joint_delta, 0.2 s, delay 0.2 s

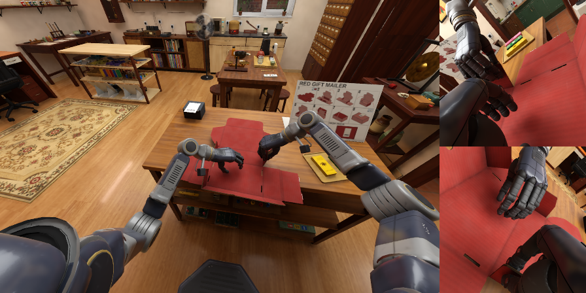R joints 32 72 -73 57 100 -79 -71, 574 -136 877, 3 0 -100, 0 100 0, 0, tips 16 39 123, 21 50 126, 8 50 124, -12 49 122, -28 68 110. L joints 20 31 -35 83 65 -73 -54, 514 8 848, 11 -35 -93, -29 89 -36, 48, tips 17 -16 124, 21 -80 125, 4 -80 125, -12 -80 122, -27 -82 109. Torso joints 530. Base. Camera 109 11 1394, 70 10 -71, 14 -99 0

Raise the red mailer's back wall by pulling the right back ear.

R550484479593470563513501t505538477i498474486m497489494r501494497l500501500 L498490501479508515467515t488515500i500500500m500500500r500500500 T499 B500500500
